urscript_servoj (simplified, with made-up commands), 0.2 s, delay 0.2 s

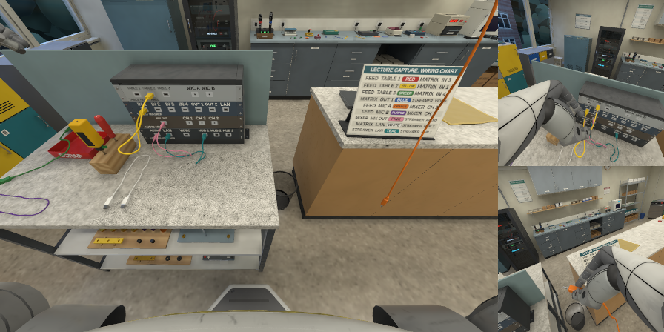R joints 150 103 -102 108 -84 80 -86, 494 -329 1424, 47 49 -73, 72 -70 -1, 1, tips 16 36 134, 18 57 135, 7 48 68, -11 47 60. L joints 111 118 -80 107 -76 66 -114, 495 423 1339, 37 -52 -77, -81 -58 0, 12, tips 15 -31 134, 16 -70 135, 7 -47 80, -11 -44 71. Torso joints 713. Base. Head 0 48. Camera 130 0 1411, 67 0 -74, 0 -100 0
right: servoj([2.6184, 1.7963, -1.7837, 1.8816, -1.4635, 1.3978, -1.5090])
right: rq_move(253)
right: set_thumb([0.016, 0.036, 0.134])
right: set_index([0.018, 0.057, 0.135])
right: set_middle([0.007, 0.048, 0.068])
right: set_ring([-0.011, 0.047, 0.060])
left: servoj([1.9450, 2.0524, -1.3980, 1.8685, -1.3192, 1.1458, -1.9830])
left: rq_move(226)
left: set_thumb([0.015, -0.031, 0.134])
left: set_index([0.016, -0.070, 0.135])
left: set_middle([0.007, -0.047, 0.080])
left: set_ring([-0.011, -0.044, 0.071])
set_torso([0.713])
set_base([0.000, 0.000, 0.0000])
set_head([0.0012, 0.8361])

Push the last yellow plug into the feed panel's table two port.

right: servoj([2.6186, 1.7942, -1.7799, 1.8825, -1.4714, 1.4165, -1.5088])
right: rq_move(255)
right: set_thumb([0.020, 0.052, 0.129])
right: set_index([0.021, 0.040, 0.128])
right: set_middle([0.007, 0.049, 0.067])
left: servoj([1.9489, 2.0560, -1.3908, 1.8693, -1.3084, 1.1517, -1.9895])
left: set_thumb([0.015, -0.030, 0.134])
set_base([0.000, 0.000, -0.0001])
set_head([0.0014, 0.8333])
